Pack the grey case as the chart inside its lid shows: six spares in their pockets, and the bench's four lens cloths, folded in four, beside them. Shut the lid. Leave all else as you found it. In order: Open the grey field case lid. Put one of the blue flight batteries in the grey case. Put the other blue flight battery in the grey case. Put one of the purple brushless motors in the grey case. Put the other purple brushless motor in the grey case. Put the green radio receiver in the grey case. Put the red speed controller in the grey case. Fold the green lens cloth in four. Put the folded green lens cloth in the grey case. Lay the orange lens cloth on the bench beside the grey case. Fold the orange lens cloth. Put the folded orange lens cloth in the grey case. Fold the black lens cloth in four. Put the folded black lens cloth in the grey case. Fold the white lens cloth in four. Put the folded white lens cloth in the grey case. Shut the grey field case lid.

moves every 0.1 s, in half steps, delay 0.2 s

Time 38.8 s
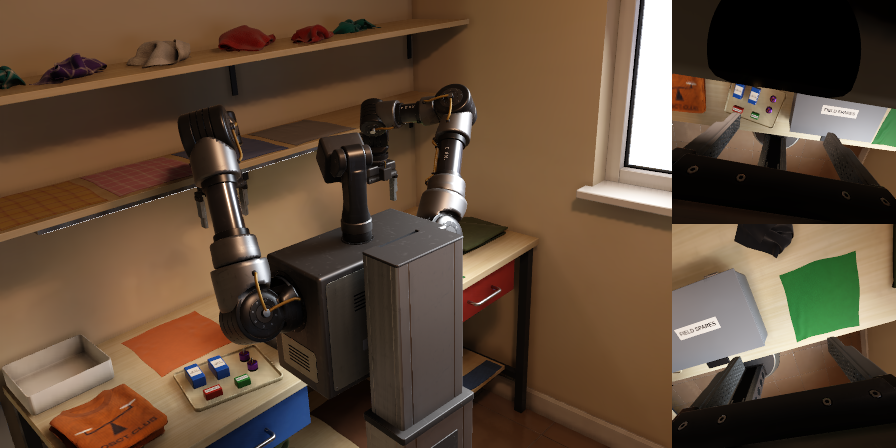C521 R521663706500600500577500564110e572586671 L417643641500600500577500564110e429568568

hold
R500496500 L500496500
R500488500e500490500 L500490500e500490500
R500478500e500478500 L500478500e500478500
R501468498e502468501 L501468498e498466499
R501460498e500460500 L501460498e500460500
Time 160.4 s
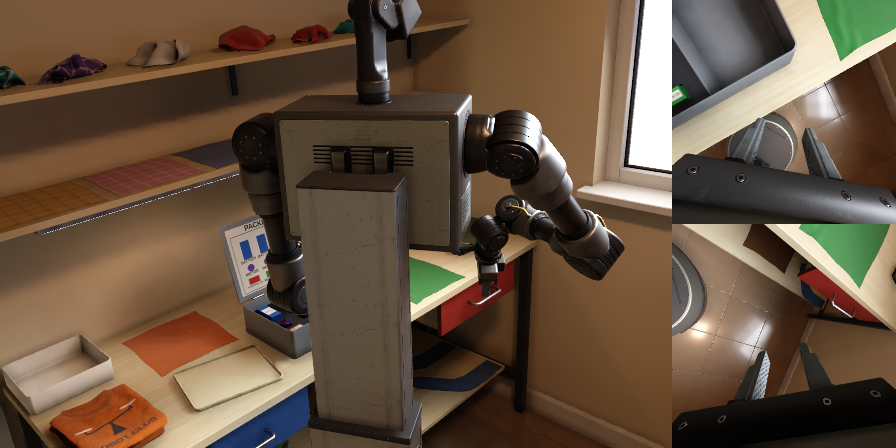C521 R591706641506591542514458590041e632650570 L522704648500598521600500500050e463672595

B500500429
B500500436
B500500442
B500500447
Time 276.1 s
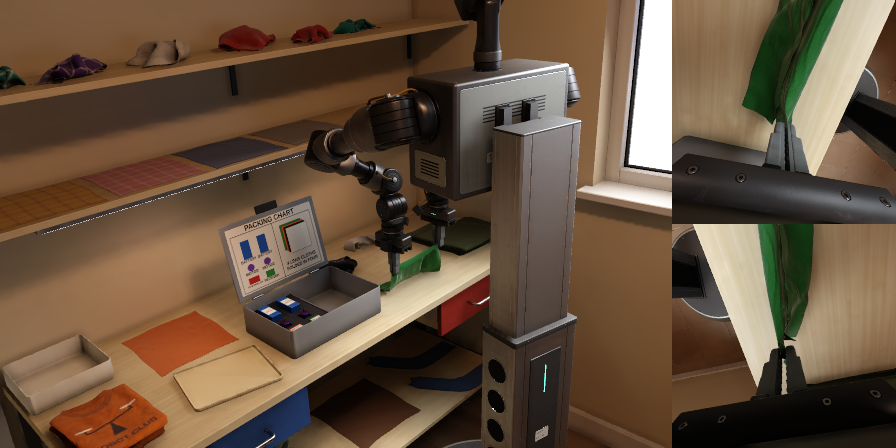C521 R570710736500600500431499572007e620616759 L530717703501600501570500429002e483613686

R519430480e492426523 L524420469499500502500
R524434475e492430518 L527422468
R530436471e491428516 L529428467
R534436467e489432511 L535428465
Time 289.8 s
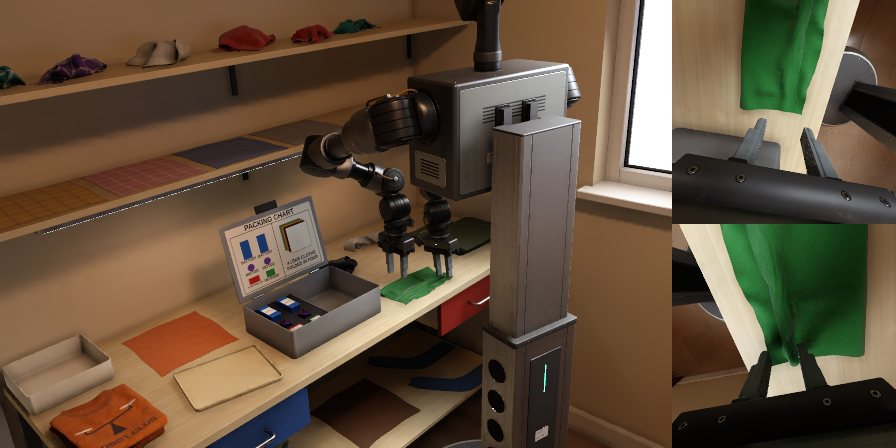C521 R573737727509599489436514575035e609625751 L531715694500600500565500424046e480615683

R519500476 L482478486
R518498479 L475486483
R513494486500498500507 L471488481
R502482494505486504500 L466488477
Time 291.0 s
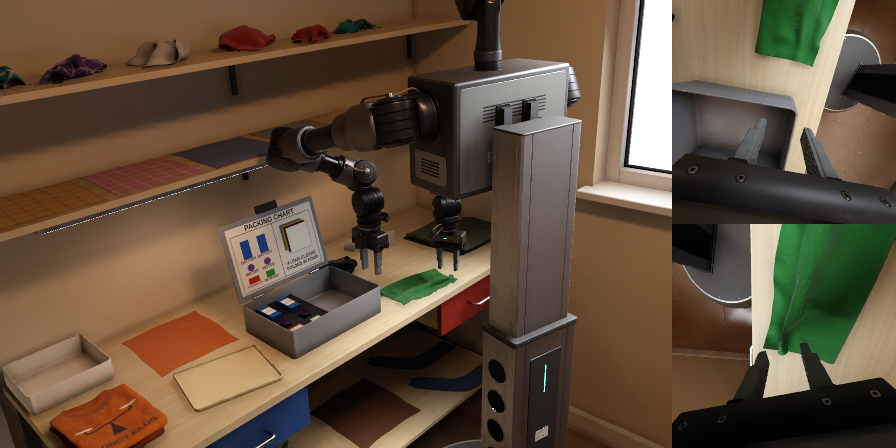C521 R575728725501600500411501545042e612620755 L510704678500600500564500423046e459605669

R485500520500460500500 L443498456
R485500520500460500500 L462498471
R486500518500460500500e492496499 L485500489
R488498519500462500500
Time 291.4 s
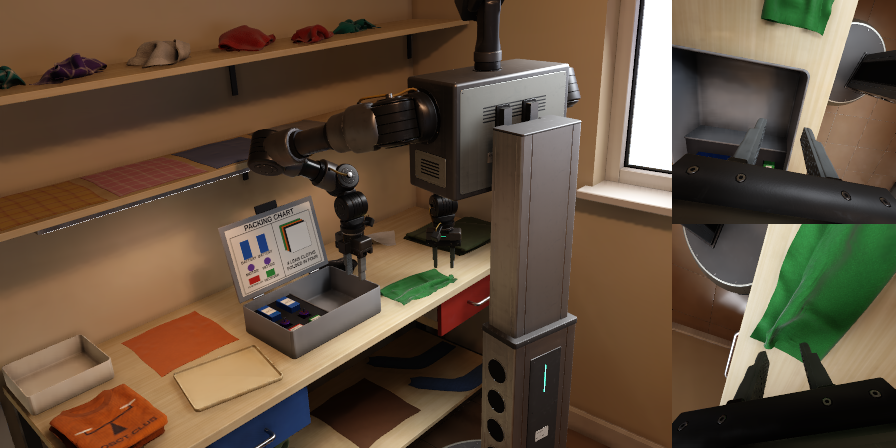C521 R572729729500600500401500517042e611618755 L498704669500600500564500423046e448603656

R491500516500462500500
R492502514499460502500
R492502509499460502500e503504499
R492506509499462502500e510514498
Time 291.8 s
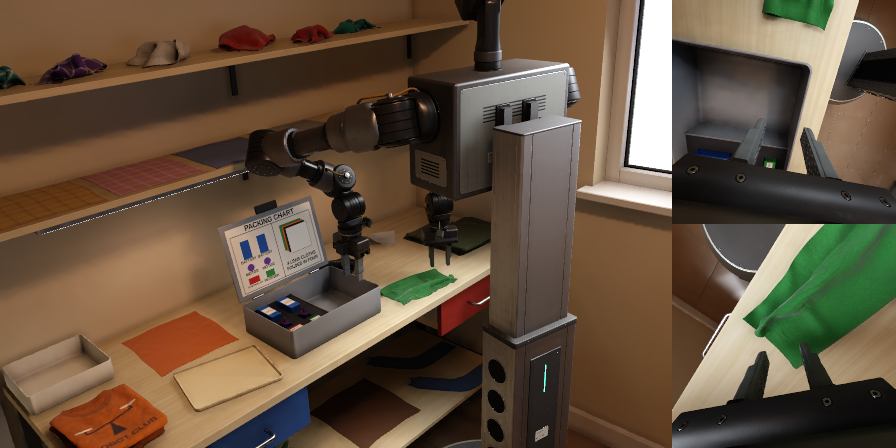C521 R570728732500600500401500488042e609617755 L498704669500600500564500423046e446603653

R492510508499462502500e503510497 L501500498
R495514507499460502500e498508495
R495518507499460502500e503514493
R496520505499460502500e501516492
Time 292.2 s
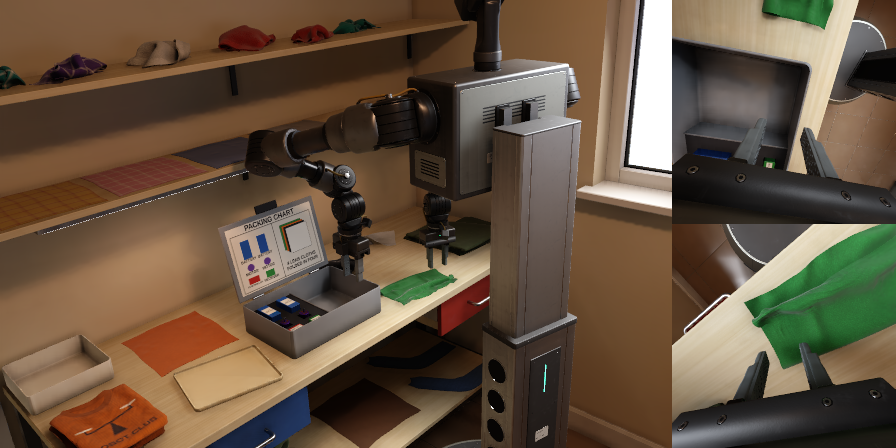C521 R568730734499600499408499461042e609618755 L498704669500600500564500423046e446603653

R497520503499462502500
R497512501499476502500
hold
hold
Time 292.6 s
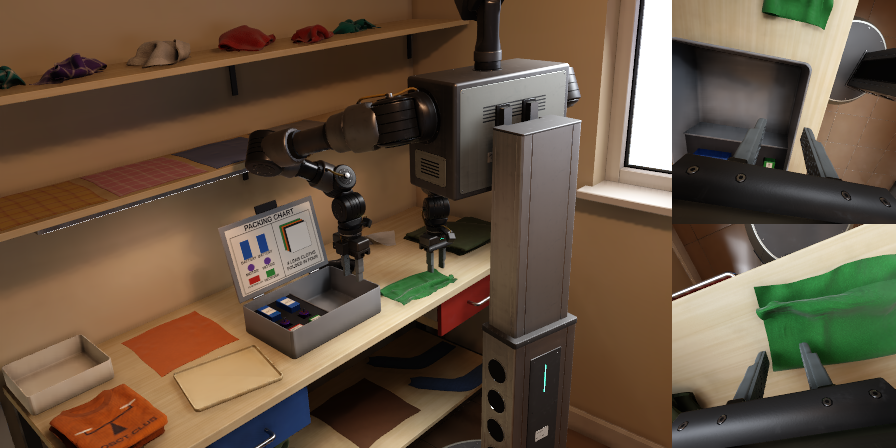C521 R567734735498600498422497437042e609620753 L498704669500600500564500423046e447603653

hold
hold
R510504491500510500500
R522508483500518500500
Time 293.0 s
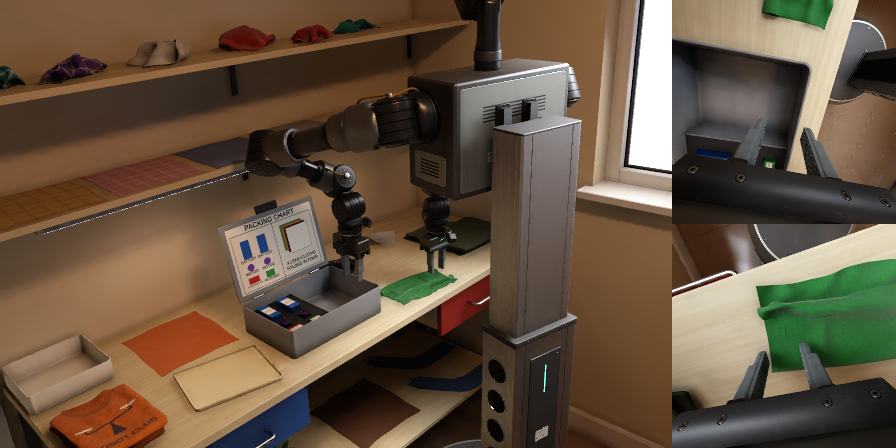C521 R567734735498600498423497436042e609620753 L498704669500600500564500423046e447603653

R520516483500514500500
R511520489
R504518495
R501512498
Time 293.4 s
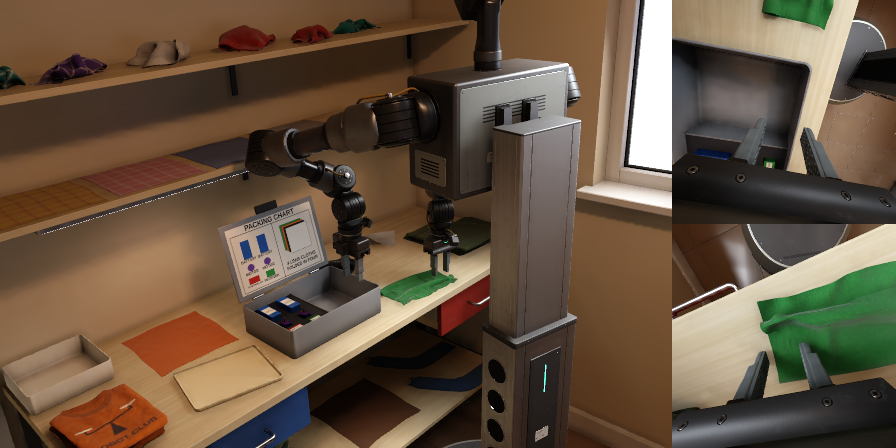C521 R570737732498600498418497443042e612623753 L498704669500600500564500423046e447603653

hold
R498502499500500500494
R496502498
R495502496499500502490
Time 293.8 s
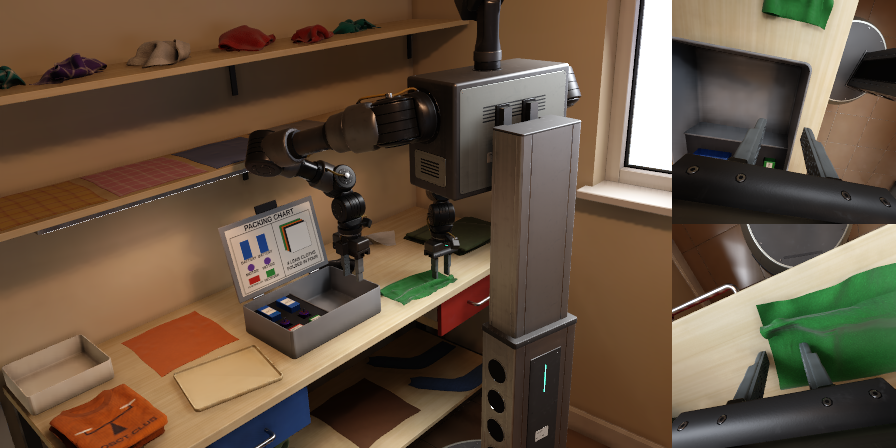C521 R571739732498600498418497443042e612624752 L498704669500600500564500423046e447603653

R495502496
R495502496499500502492
R492502494
R493502495499500502494
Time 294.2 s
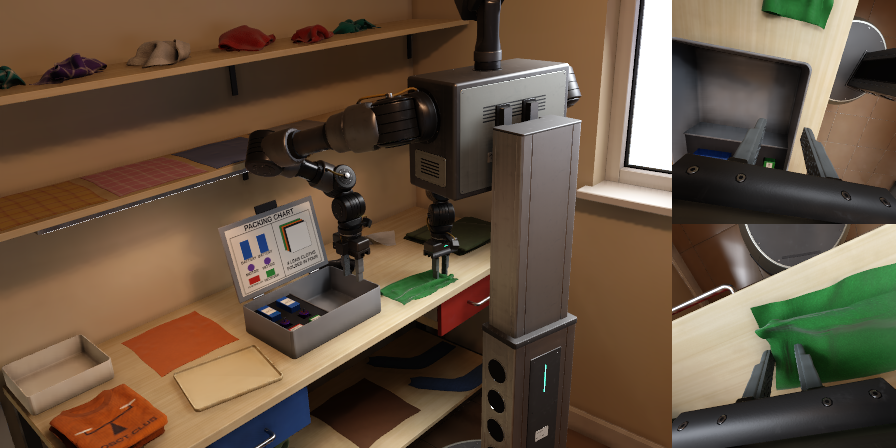C521 R570739732497600498418496443022e612625752 L498704669500600500564500423046e447603653

R492502494
R493502495499500502495
R493502495497500503500
R493502495497500503495
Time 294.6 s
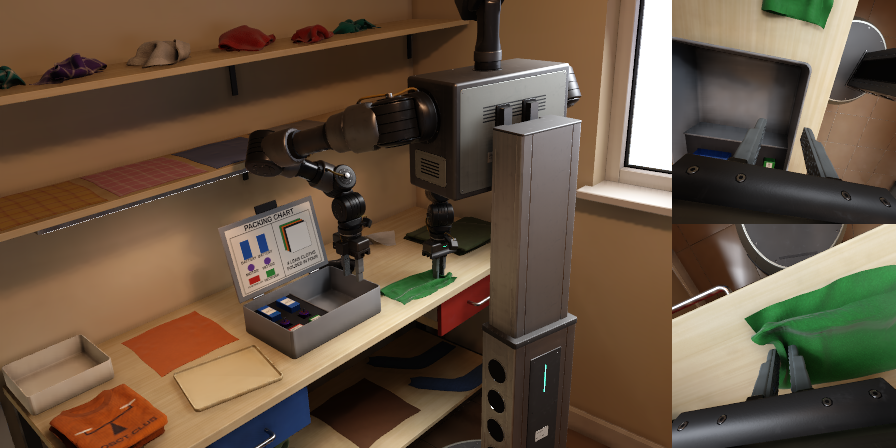C521 R568738730496600497418495443009e611625751 L498704669500600500564500423046e447603653

R495502496499500502495
R495502496
hold
hold
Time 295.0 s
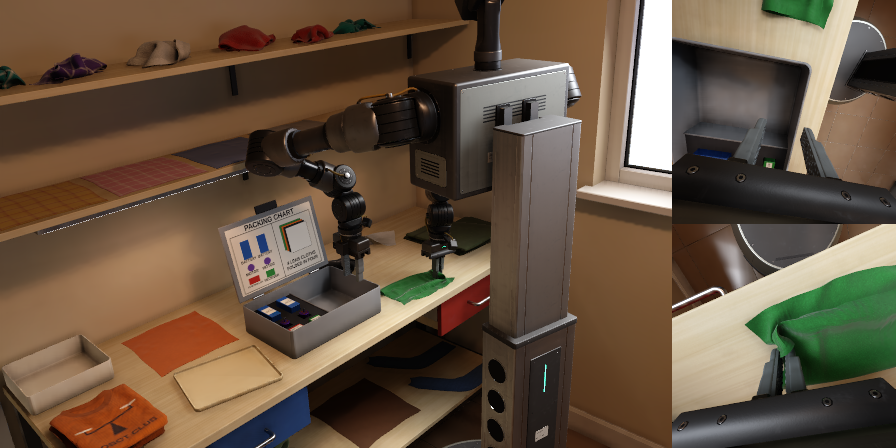C521 R567738730494600496418493443006e611625751 L498704669500600500564500423046e447603653

hold
R493484495
R487466490501498498500
R479454489
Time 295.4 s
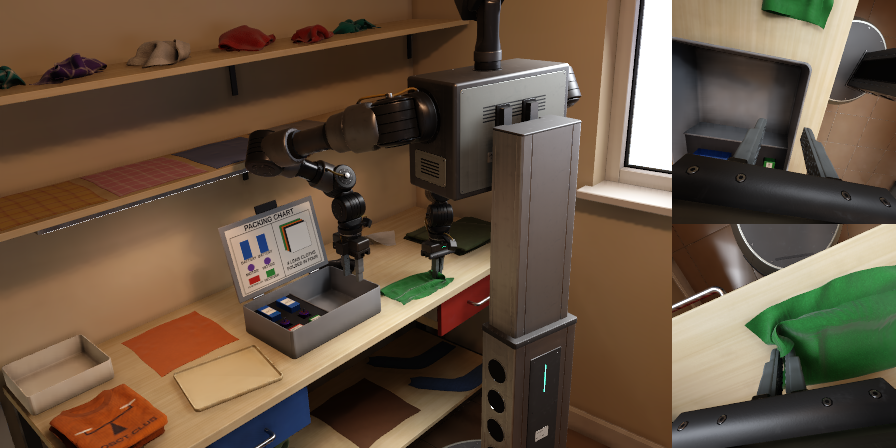C521 R567738729494600496418493443006e611625751 L498704669500600500564500423046e447603653

R476456485502498496500
R473458482
R470464479501498498490
R466468477501496498500e459480494
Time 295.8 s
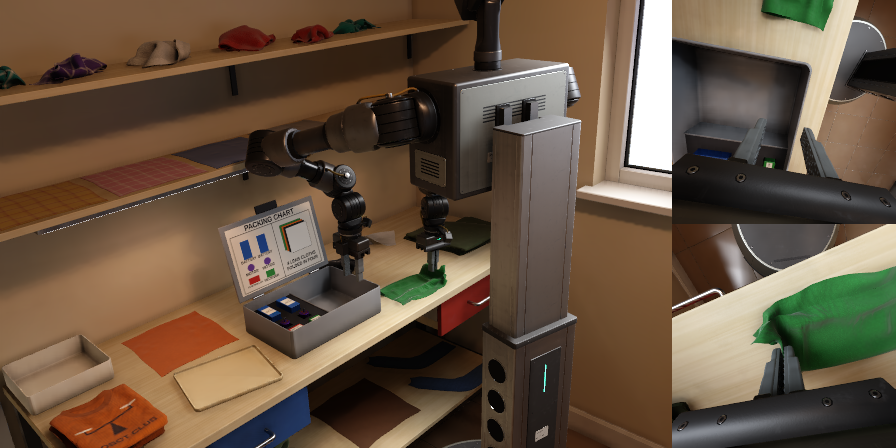C521 R563729727496600497419495442004e608621752 L498704669500600500564500423046e447603653

R464472476e453482489
R461478475502498496500
R459482474
R460490472503498499500
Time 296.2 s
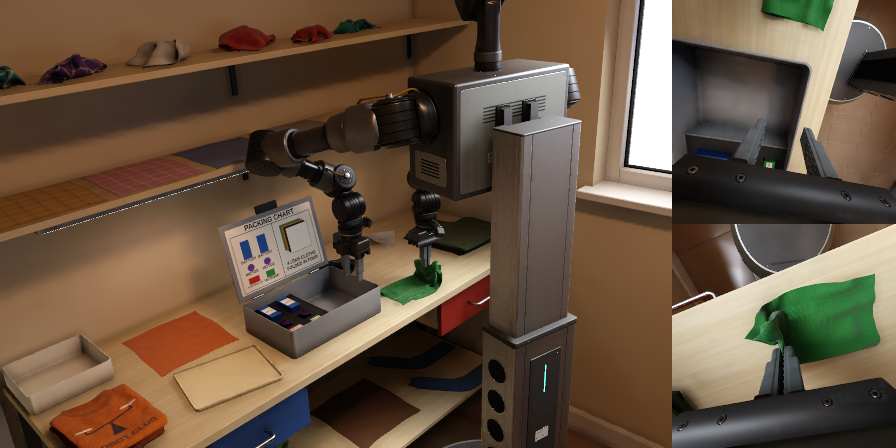C521 R555723722497600497420496441003e600617751 L498704669500600500564500423046e446603653

R460494472503498499500
R460502472501498498500
R462508473501498498500
R461514475503496499500
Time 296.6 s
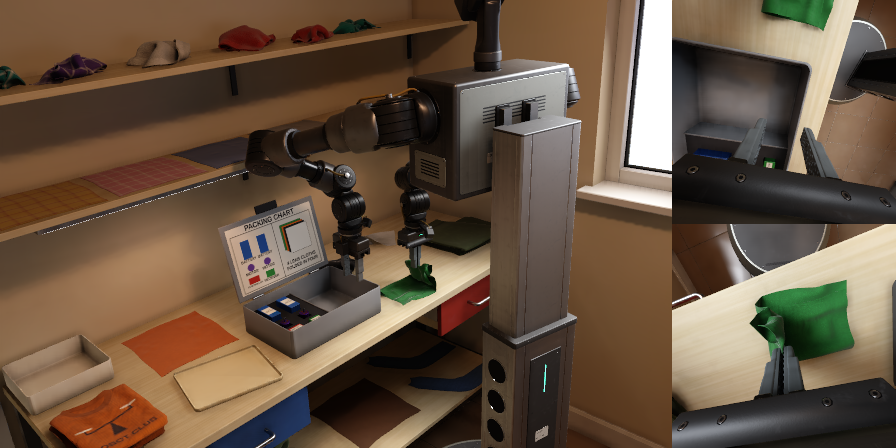C521 R547721716498600499420498439003e591616746 L498704669500600500564500423046e446603653

R463518475
R464524476501498498500
R468528478
R471532481
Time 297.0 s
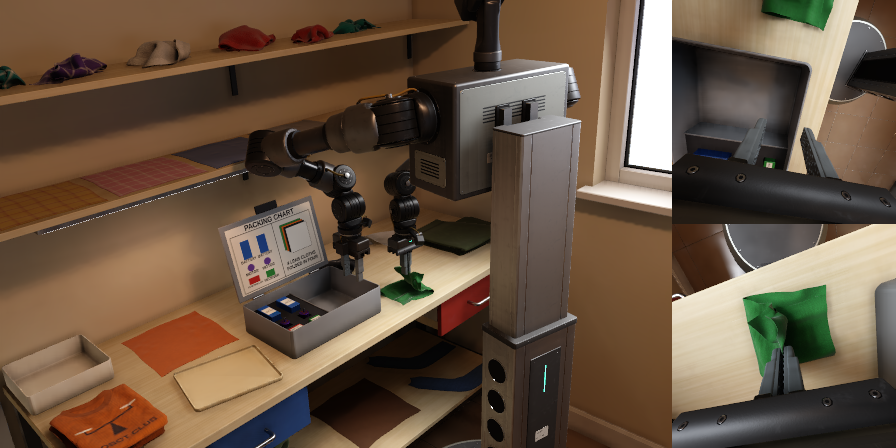C521 R539724711500600500422500438003e583619738 L498704669500600500564500423046e446603653

R475536483
R479538487e491536459
R485536489
R492524494
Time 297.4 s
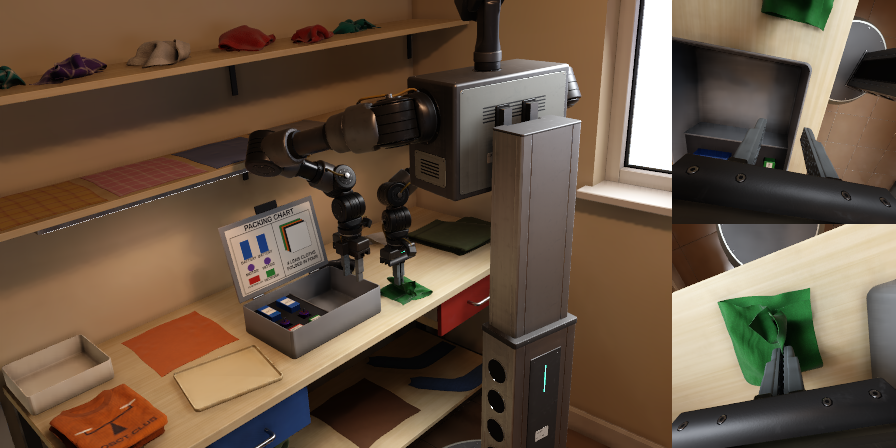C521 R533731707500600499422500438003e577624729 L498704669500600500564500423046e446603653

hold
hold
hold
hold
hold
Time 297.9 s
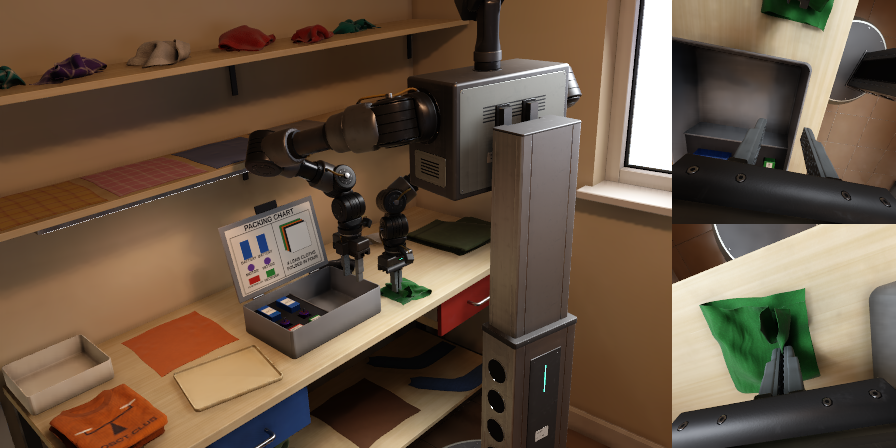C521 R531736706500600500422500438003e576628724 L498704669500600500564500423046e447603653

hold
R497500497498500504510
R493500495495500507519
R492500492492500508500
R491500492492500509524
R489500491491500511500
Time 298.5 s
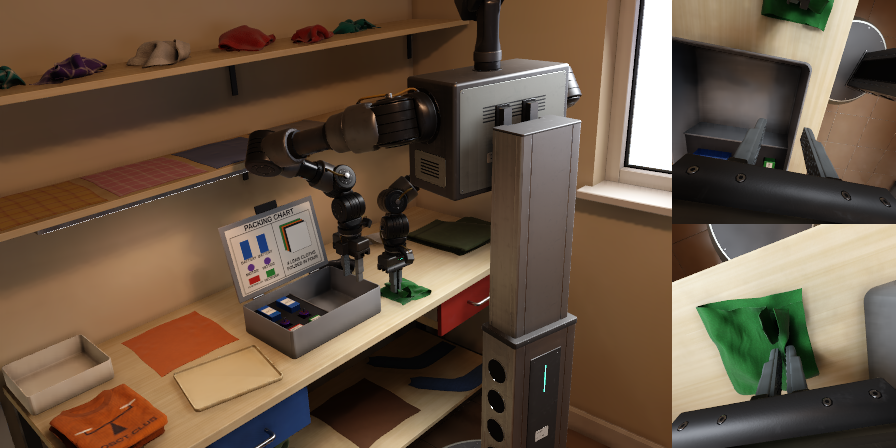C521 R531736705497600498422496438015e577628725 L498704669500600500564500423046e446603653

R487500490493500512504
R487500490493500510500
R484500487494500508500
R484500487495500507500
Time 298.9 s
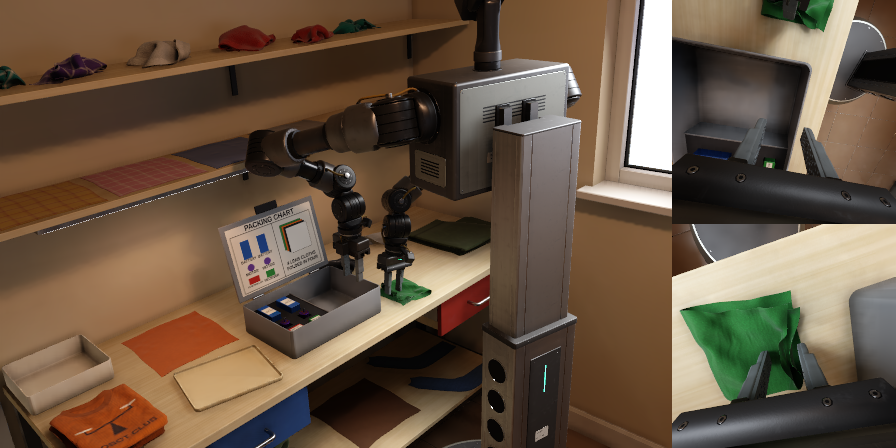C521 R528736703490599492423487438036e580629728 L498704669500600500564500423046e446603653

R486500487
R486500487
R484500487
R484500487
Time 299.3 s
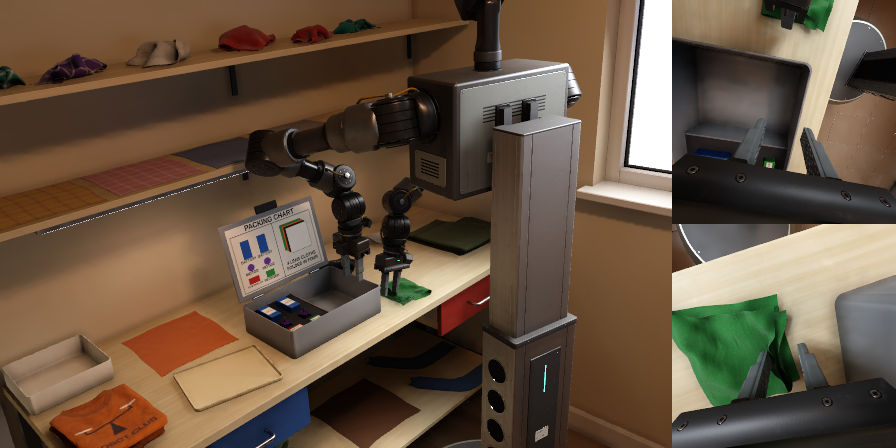C521 R525736700486598489423482439036e581630727 L498704669500600500564500423046e446603653

R486498487
R485498489
R485496489
R489488491
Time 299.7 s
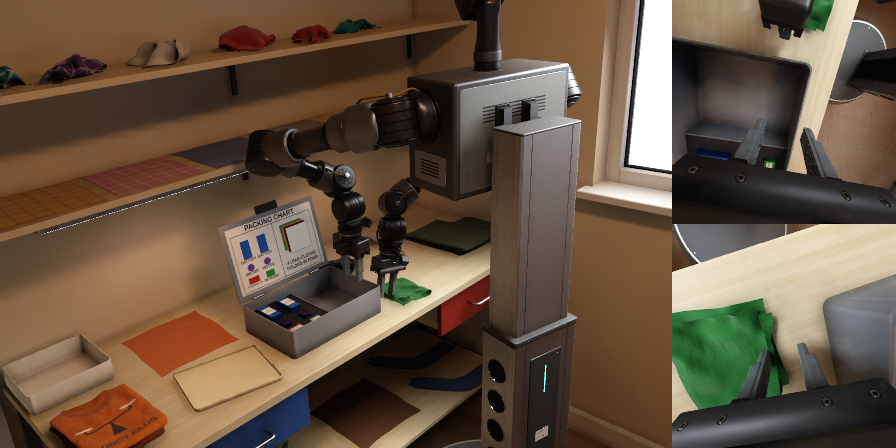C521 R522736698486598489423482439036e578630724 L498704669500600500564500423046e447603653

R493476495501500498500
R503458503502500496500
R513446510505502493508
R532452527508508491500
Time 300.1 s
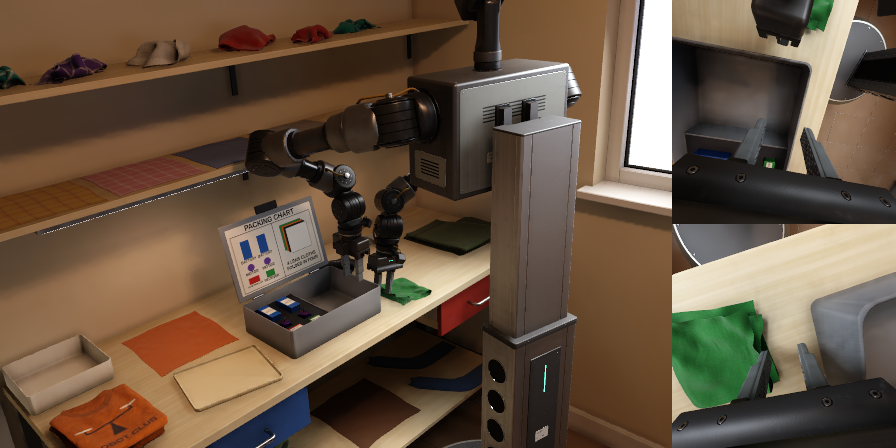C521 R520732696487599489423483439036e576629723 L498704669500600500564500423046e447603653

R550466541509516484500
R561472552510520482500
R558474548511520485500
R537484531507514490500
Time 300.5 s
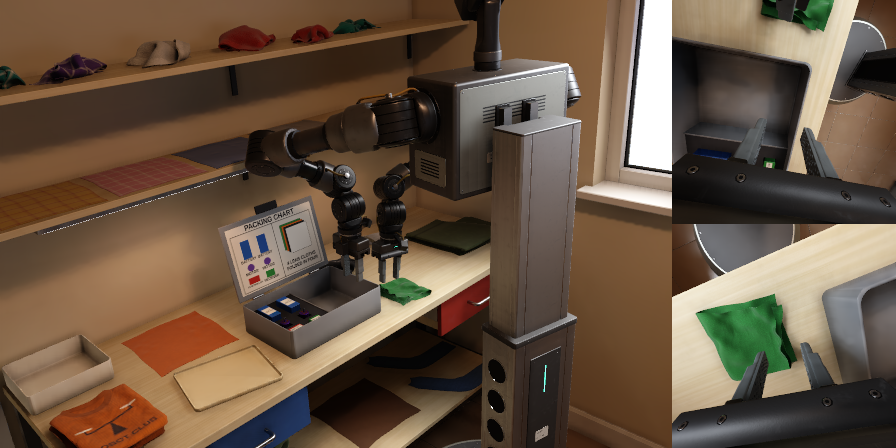C521 R527723702494600496417493444044e577623730 L498704669500600500564500423046e446603653

hold
hold
hold
R500500500
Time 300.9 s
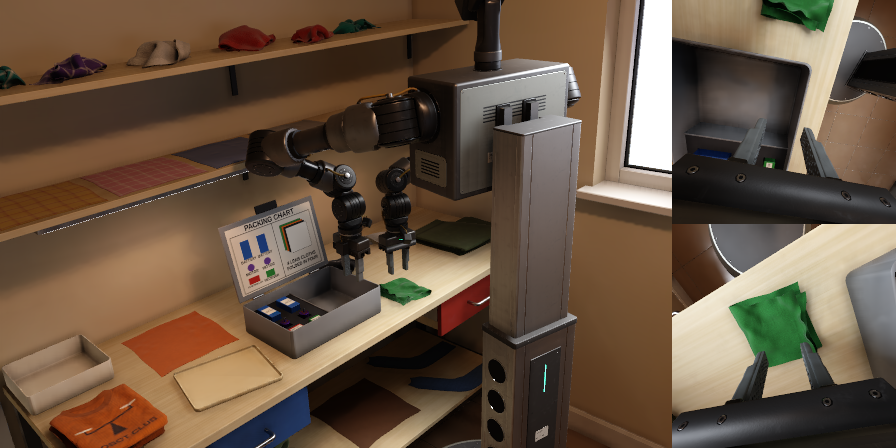C521 R533720708500600500413500451044e580621734 L498704669500600500564500423046e446603653

R505500504500502500503 L503500503
R521496522497514503500 L508500517e510492522
R539494541494530504500 L513500531e517494531
R547494553494538504500 L518498540
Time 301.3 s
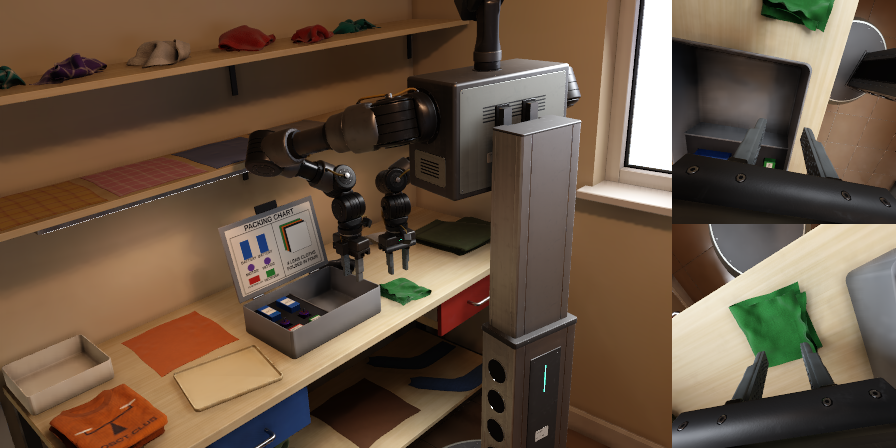C521 R534720708500600500412500452044e580621734 L498704669500600500564500423046e447603654

R546494550494538504500 L521498542
R540494543494538504500 L520500539
R536496539492538503500 L519502536501500498500
R527496533492538503500 L519502536502500494500
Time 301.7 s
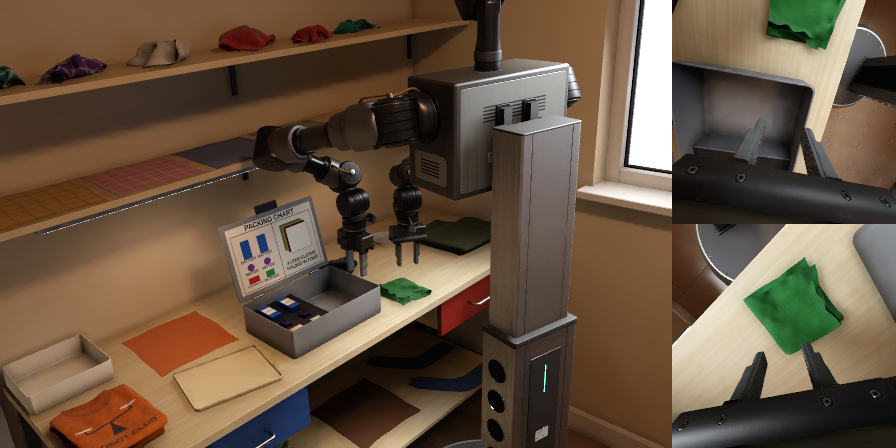C521 R543719719496600496403496477047e593622744 L502704677500600500564500423046e450602660

R521496528494538504500e547500522 L521502537505500493500
R512496523494538504500 L521504537505500493500
R506496516494538504500 L523506538502500494500
R501498509492538503500 L523506538502500494500
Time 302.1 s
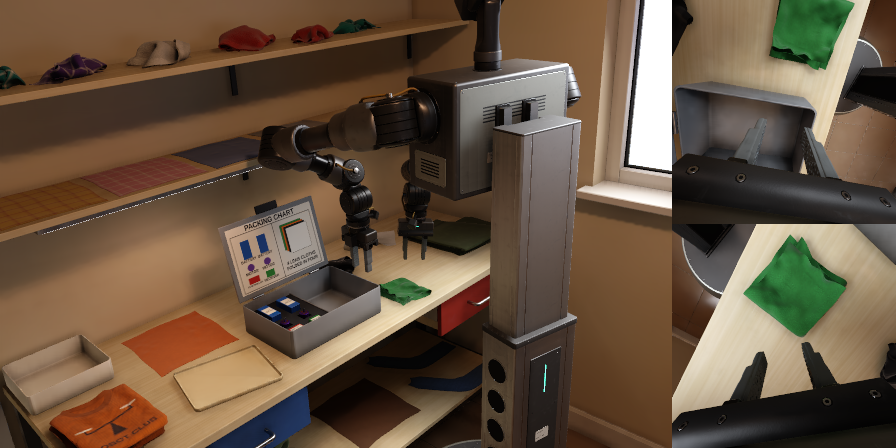C521 R548718726492599493400492505047e604622750 L506704685503600502564500423046e454603664

R497498507491538501500 L524508536505500493500
R493498506490538498500 L522510535505500493500
R493500501490536498500 L521510537505500493500e515506515
R491500501491536496500 L524512536505500493500
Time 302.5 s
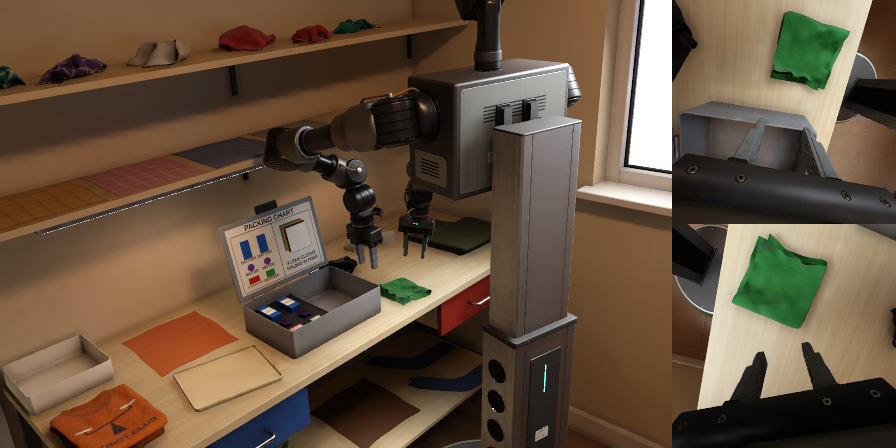C521 R548717728488599489406492533047e610624751 L510706693508600505564498423046e457605667

R491498501492538499500 L524514536504500495500
R488498497492538499500 L526514537504500495500
R488500497490538498500 L524514534505500493500
R483498495490538498500 L524516534503500493500
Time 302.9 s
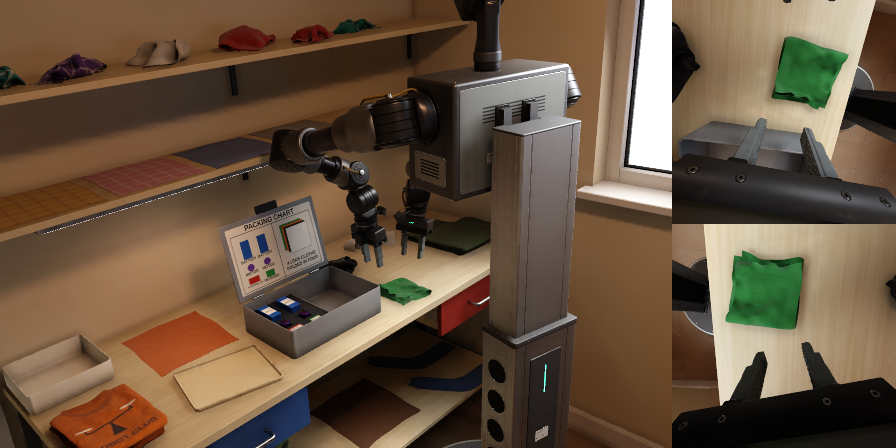C521 R546717728487598486418497557047e611626750 L515709701512599507564498423046e460607670

R482498492492534499500 L522516531502500494500
R487500495496522498500 L516510520503500497500
hold
hold
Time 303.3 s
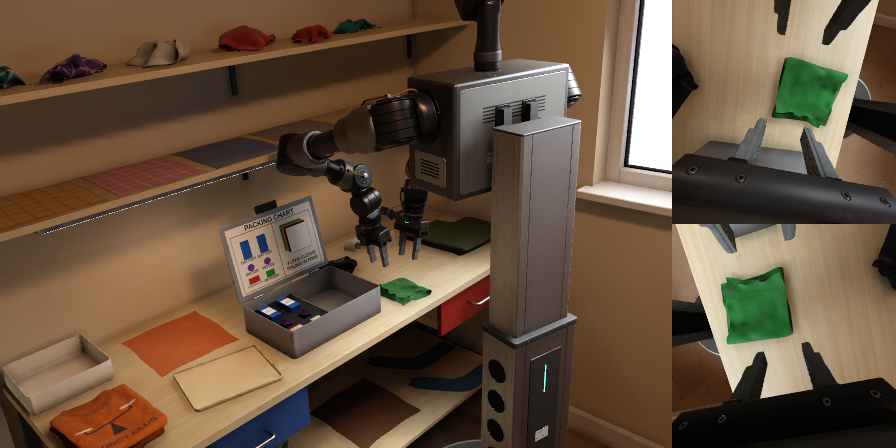C521 R543717727484597484435502576047e611629749 L520712708516598510564497423046e464610673

L498498499
hold
hold
R500500500
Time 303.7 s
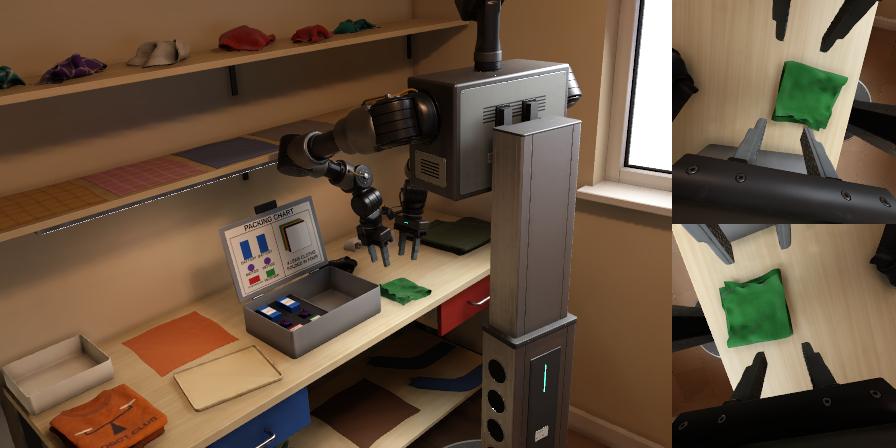C521 R543717727484597484436502577047e610629748 L520712708516598510564498423046e465611673

L502500501 B500500502
R502500501 B500500504
R504500502 L504500502500502500500 B500500506
R506500502500502500500 L505500504 B500500508
R507498503 L507500505500502500500 B500500510
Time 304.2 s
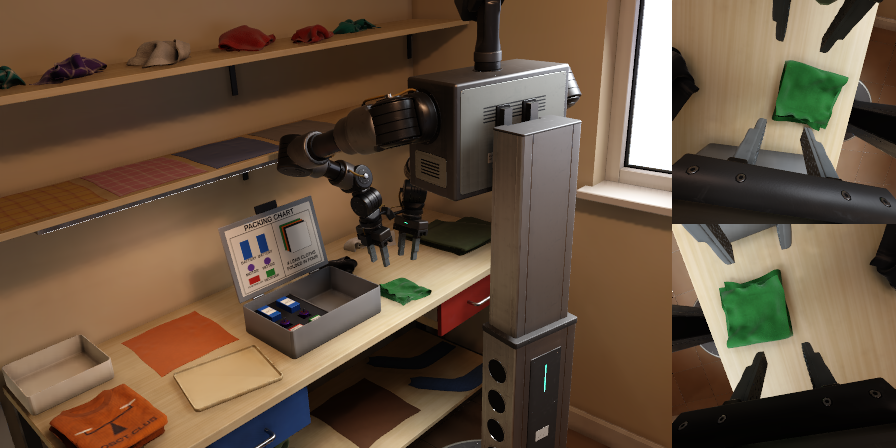C521 R542717727484597484436502577047e610629748 L520712708516598510564498423046e464611672

R511498505500504500500 L508500508500504500500 B500500513
R515500506500504500500 L511500509 B500500515
R517500507500506500500 L515500511500504500500 B500500516
R520500509500506500500 L518500514500506500500 B500500517
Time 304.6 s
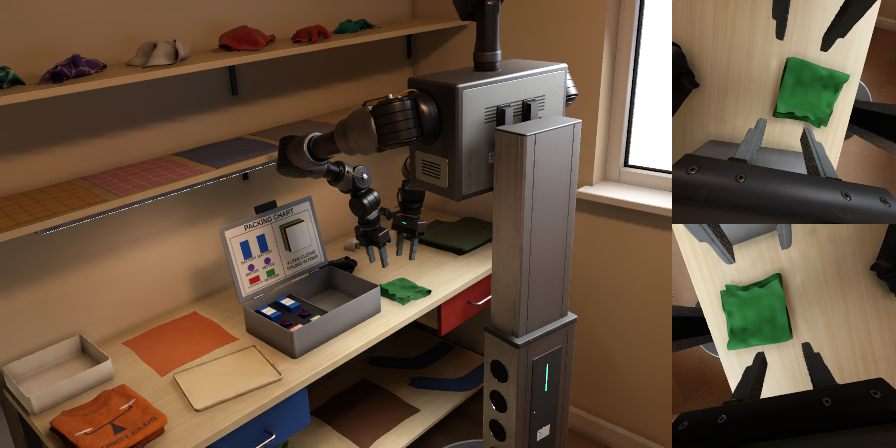C521 R541717726485597484435502576047e608629750 L518712707516598511565498424046e464611670

R524500510498506499500 L519500517500506500500 B500500519
R526500511498506499500e526494511 L521498518500508500500 B500500521
R527500514500508500500 L521500518500508500500 B500500522
R529500514500508500500 L522500520500508500500 B500500523
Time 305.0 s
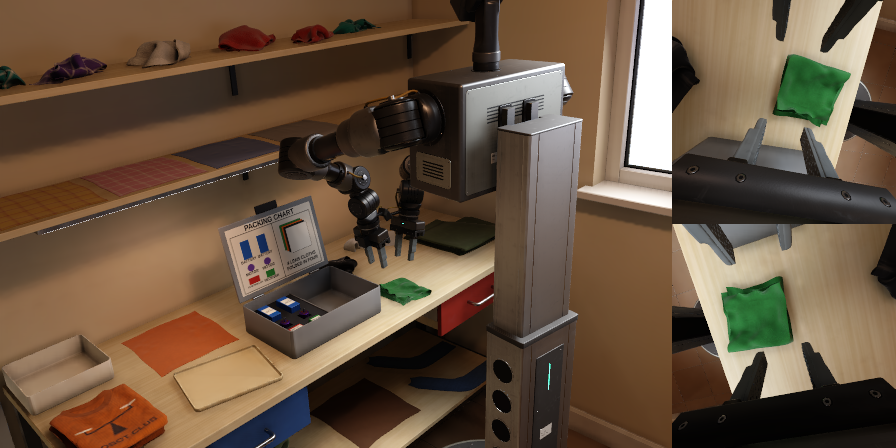C521 R540717725485597483434503575047e606630752 L518712706516598511566498425046e465611666

R531502513500508500500 L526500522500508500500e524496525 B500500523
R532500516500510500500 L527498523500510500500e527494529 B500500523
R532500516500510500500 L527500524500510500500 B500500524
R532498516500510500500 L527500524500508500500 B500500524
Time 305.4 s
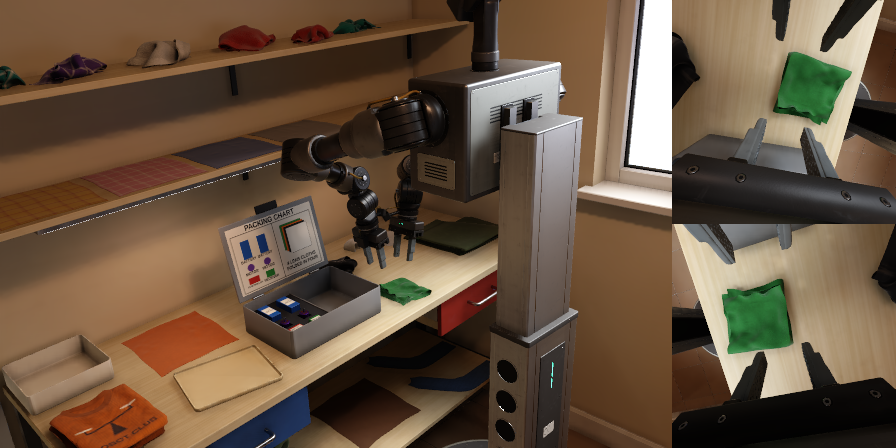C521 R539717725485597483433503574047e604629756 L517712705516598511567497425046e468611662

R532500516500510500500 L527500523500508500500 B500500523
R532500516500508500500 L527498523500510500500 B500500522
R534500517500508500500 L527498524500510500500 B500500522
R534500517500510500500 L525500524500510500500 B500500521
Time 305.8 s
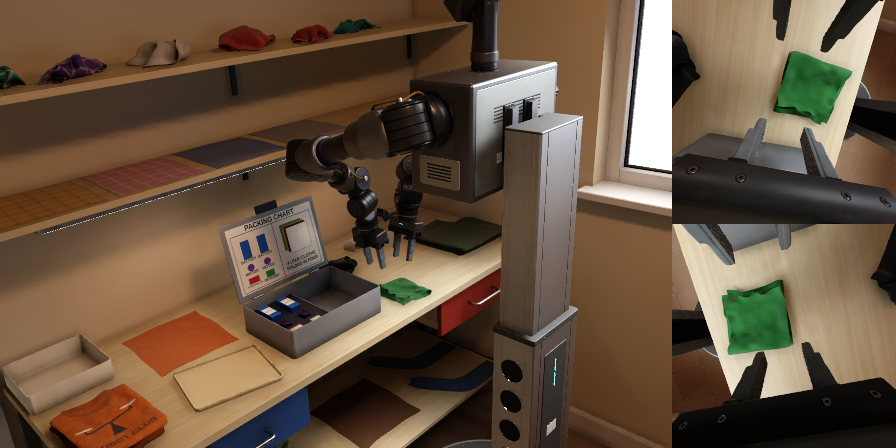C521 R538717725485597483433503575047e602630759 L517712705516598511567497426046e471611659

R530500515500510500500 L526500522500508500500 B500500519
R529500514500508500500 L526500522500508500500 B500500518
R527500514500508500500 L522500520500508500500 B500500517
R526500511500508500500 L521500518500508500500 B500500515
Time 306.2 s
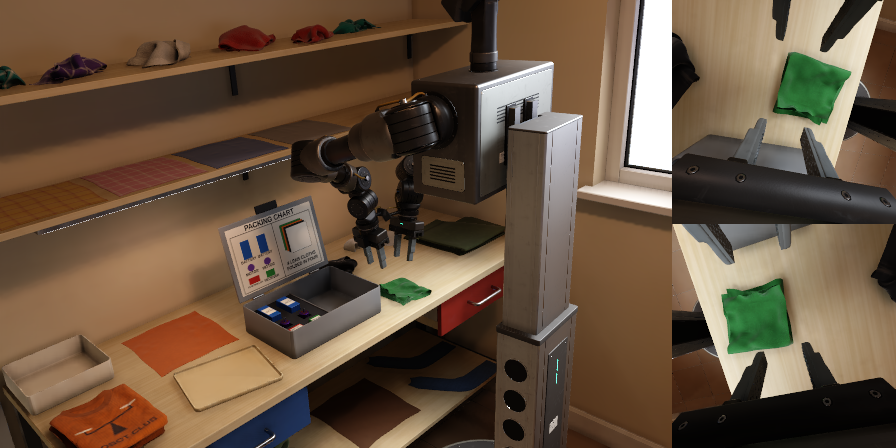C521 R539717725485597483434502575047e601629762 L517712705516598510567497425046e474611657

R526500511500506500500 L519500517502506501500 B500500513
R521500511500506500500 L518500514502506501500 B500500511
R519500510500506500500 L516500513500506500500 B500500509
R517500507500504500500 L514500513 B500500506
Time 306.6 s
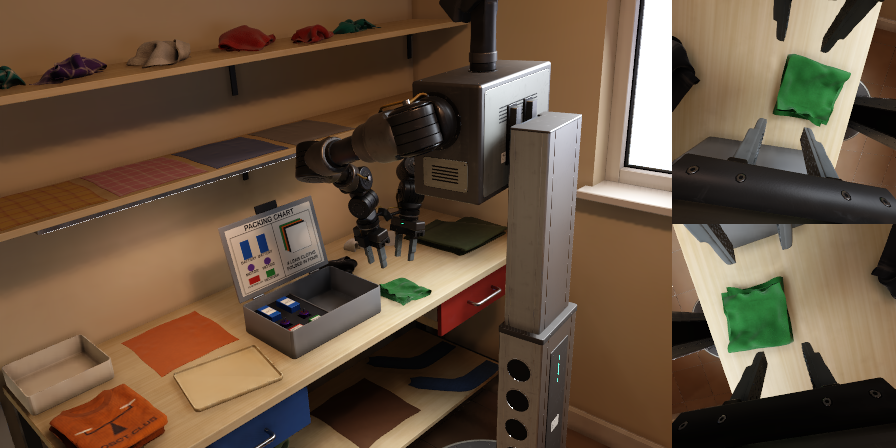C521 R540717725485597483434503575047e601629764 L518712706516598511566498425046e477611655

R515500506500504500500 L511500509500504500500 B500500504
R511500505 L508498506e509492510
R507500503500502500500 L507498505500502500500
R506500502 L505498504
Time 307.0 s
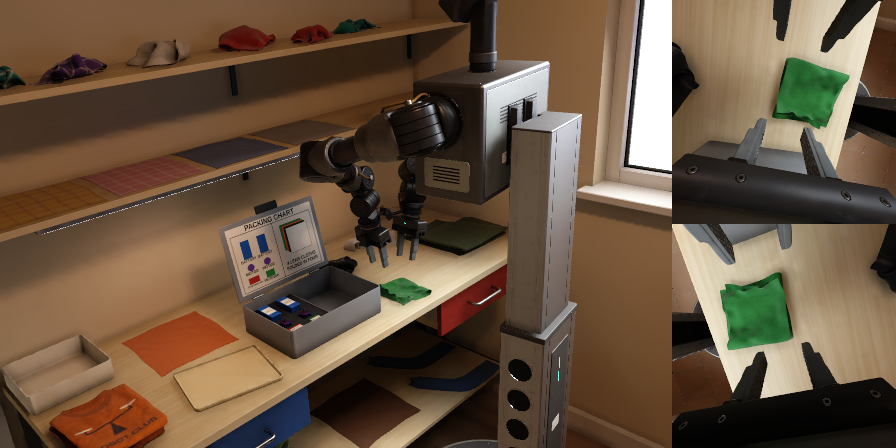C521 R541717726484597484435502576047e603629766 L519712707516598510565497424046e480612655

R504500502 L503500503500502500500
hold
L500500500
hold
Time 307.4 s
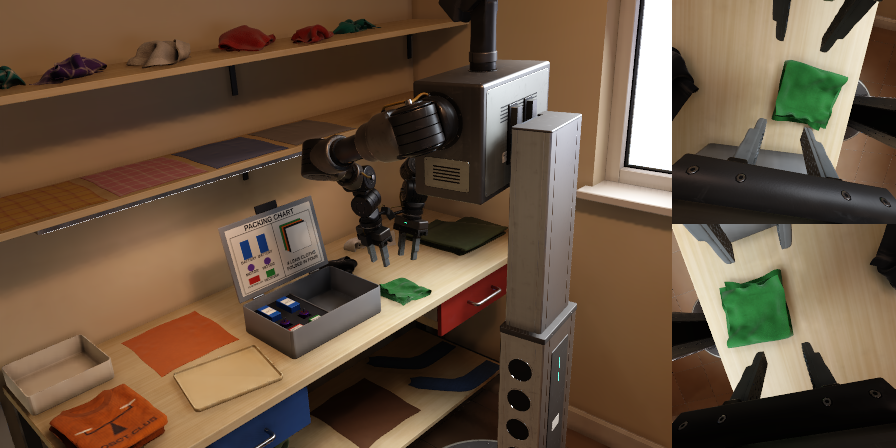C521 R542717727484597484436502577047e604629766 L520712708516598510564497423046e481611657

hold
R492514492 L505520504
R484530487 L508542506
R483540484 L510554507
R484540487 L508554506
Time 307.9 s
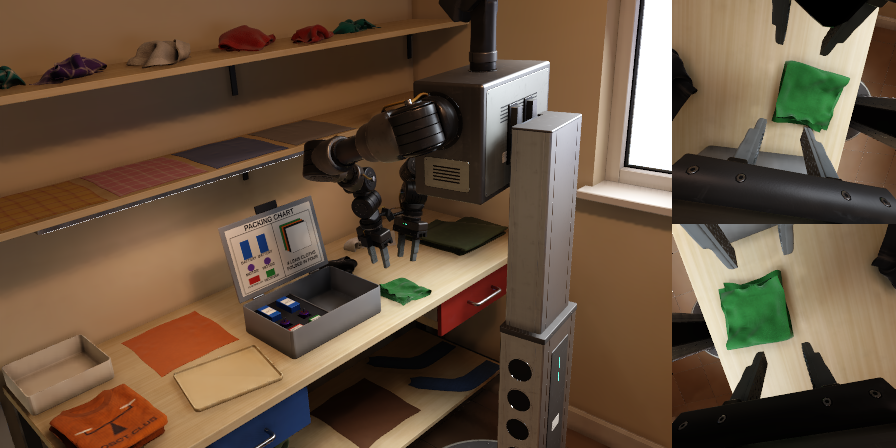C521 R542719726484597484436503577047e603629766 L521715709516598510564497423046e482612657

R489540491 L507552505
R492540492500502500500 L505552504
R497540497 L505552504e536542496
R497542497 L504552502e536542492
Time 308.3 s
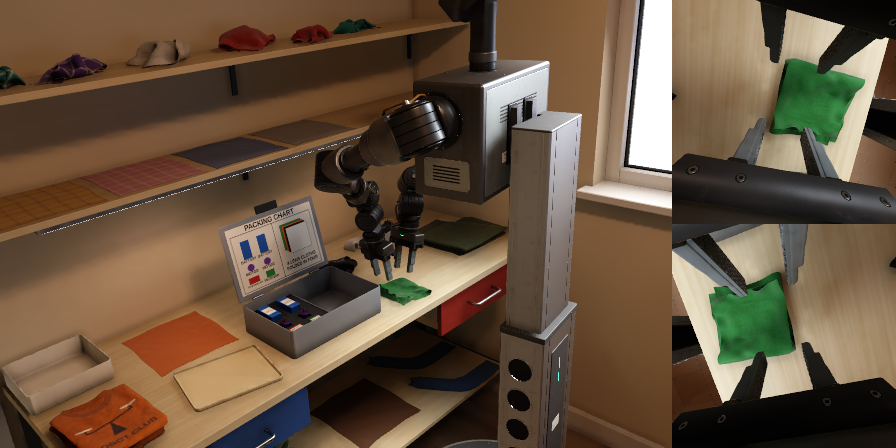C521 R539728724485597484436503577047e600634761 L522726710516598510564497423046e489620658

R498536499 L502542501e531532494
R501528498 L500530500e522524494
R500520500 L498520499e516520494
R500514500 L500514500e511514494
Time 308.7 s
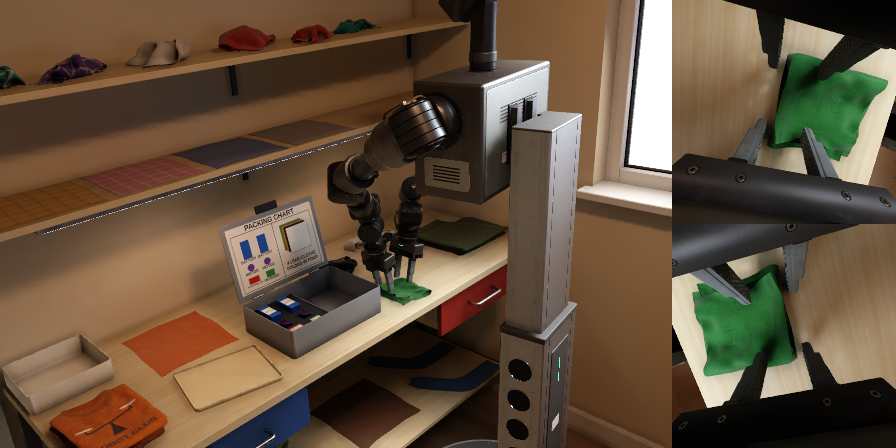C521 R538736723485597484437503577047e599638758 L523736710516598510564497423046e497628657

Le507508499
R501502498500500500492 L503502499500500500493
R503502499
R504502495500500500486 L504502495500500500486
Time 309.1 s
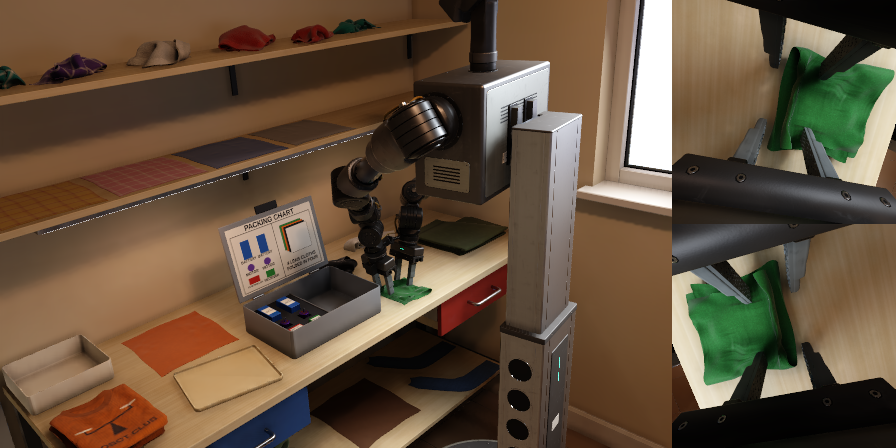C521 R538738723485597484437503577047e598640757 L523738710516598510564497423046e499631657

R504502495 L505502493
R504502495500500500491 L505502493502500501492
R505502493 L505502493
R505502493502500501494 L503502493500500500493
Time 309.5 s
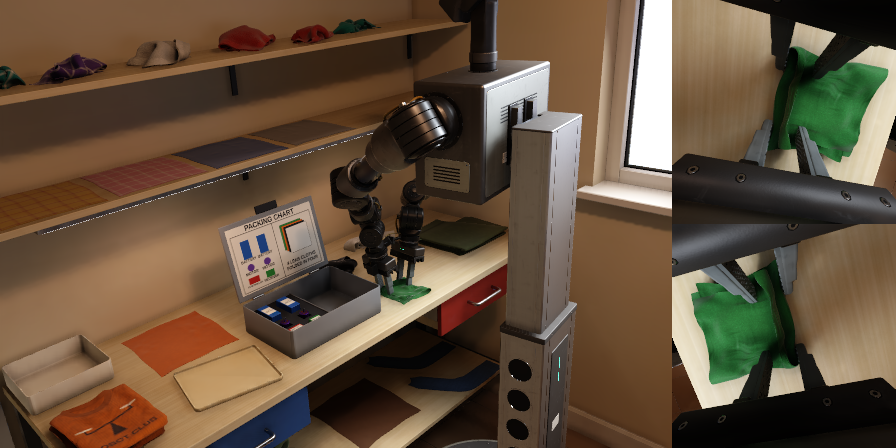C521 R539738722485597483436503577026e599640756 L524738709516598510564497423026e499631656

R507502494 L504502491
R507502494500500500493 L504502491500500500493
R508502492 L506502492
R507502494500500500494 L505502493500500500495
